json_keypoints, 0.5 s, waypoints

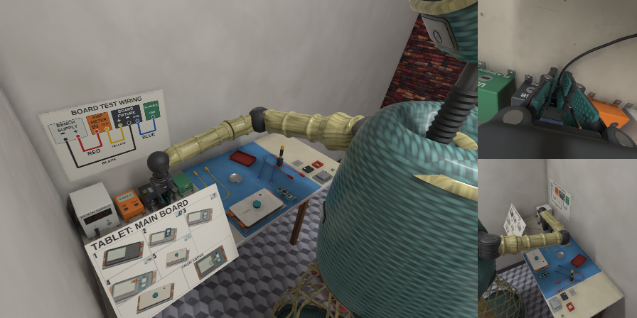R 802 -186 44, 7 -5 -100, 59 81 0, 11. Base. Camera 327 486 853, 18 -79 -59, -97 -25 4
{"arm": {"points": [793.2, -179.2, 163.8, 792.7, -198.2, 44.3, 810.9, -173.3, 44.3]}, "base": [0.0, 0.0, 0.000]}

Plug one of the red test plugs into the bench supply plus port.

{"arm": {"points": [791.8, -178.6, 163.6, 786.0, -204.8, 44.1, 814.9, -165.2, 44.0]}, "base": [-0.1, 0.0, 0.001]}
